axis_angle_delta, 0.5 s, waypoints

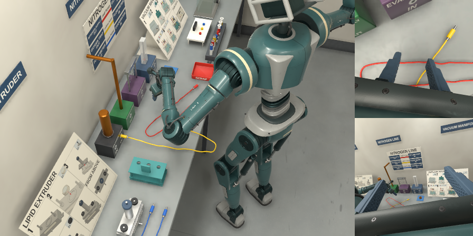R 262 -333 658, 65 76 -7, 76 -65 3, 110. L 394 335 115, 34 -1 -94, -3 -100 0, 48. Base. Camera -687 1049 1497, 51 -39 -77, -61 -79 -1

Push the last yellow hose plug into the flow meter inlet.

right position: 0.0 0.0 0.0
left position: 5.2 -9.1 -2.6; rotation: 0.01 -0.04 -1.00 15.8
base: 0.0 0.0 0.0
